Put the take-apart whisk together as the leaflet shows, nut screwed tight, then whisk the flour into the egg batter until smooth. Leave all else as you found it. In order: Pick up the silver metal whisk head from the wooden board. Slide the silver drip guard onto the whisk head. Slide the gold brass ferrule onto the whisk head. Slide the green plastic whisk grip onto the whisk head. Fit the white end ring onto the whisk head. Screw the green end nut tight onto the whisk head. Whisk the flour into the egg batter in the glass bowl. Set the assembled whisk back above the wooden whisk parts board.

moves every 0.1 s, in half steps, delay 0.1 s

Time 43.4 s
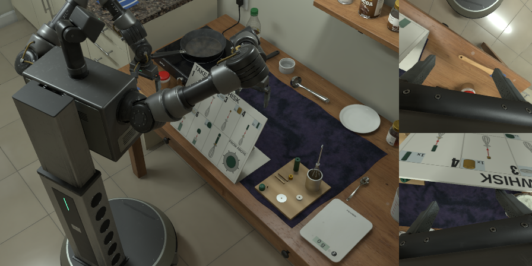C548 R542832595500600500415499552110e531740537 L437856643500600500415500552110e398742665

hold
R500496500 L500496500
R500486500e500486500 L500486500e500486500
R500472500e500472500 L500472500e500472500
R498458501e500460500 L500458500e500460500
R497448499e497454499 L498450501e496452500
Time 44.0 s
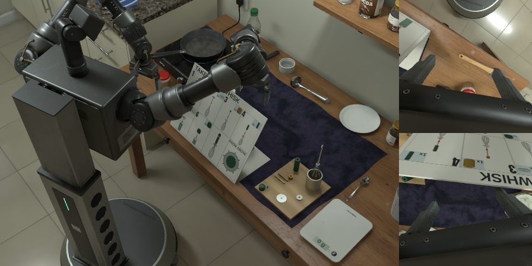C548 R542828595499600500415499552110e531736537 L437853643500600500415500552110e398737665

R500446500e497450499 L498448501e496450500
R500450500e497452499 L497450499e497452499
R500454500e500456500 L499454498e499454498
R500458500e500458500 L500458500e502458499
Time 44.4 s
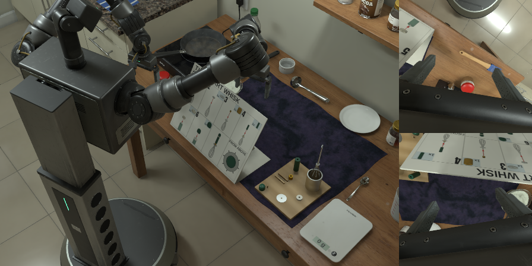C548 R542817595500600500415499552110e531726536 L437842643500600500415500552110e397727665

R500460500e500458500 L500460500e503458501
R500458500e500456500 L500458500e501458502
R498458501e500458500 L500458500e500458500
R498458501e500458500 L500458500e500458500
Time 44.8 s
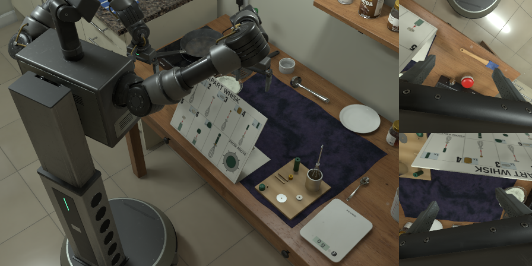C548 R542809595499600500415499552110e531717537 L437834643500600500415500552110e397719665

R500456500e500458500 L500456500e500456500
R500456500e500456500 L500456500e500456500
R500458500e500458500 L500458500e500458500
R499462498e502460499 L498462501e503460501
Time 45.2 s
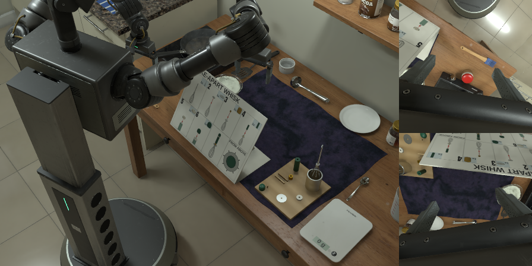C548 R542800595499600500415499552110e531709537 L437825643500600500415500552110e397710665

R500470500e505464502 L498472501e506468504
R500484500 L500484500e507482501
hold
hold
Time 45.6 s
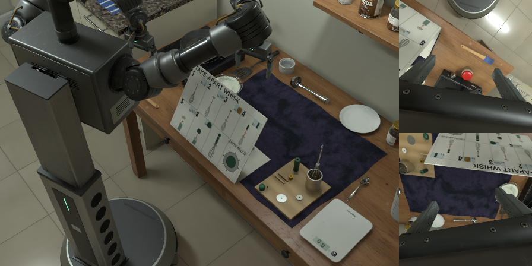C548 R542795595500600500415499552110e532704537 L437820643500600500415500552110e399706665

hold
hold
hold
R498498501 B500500498
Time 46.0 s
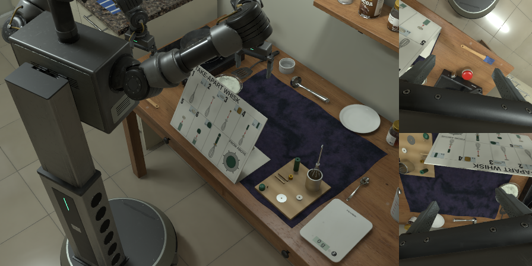C548 R542795595499600500415499552110e531704537 L437820643500600500415500552110e398705665

B500500491
B500500478
R500500496 B500500463
B500500450
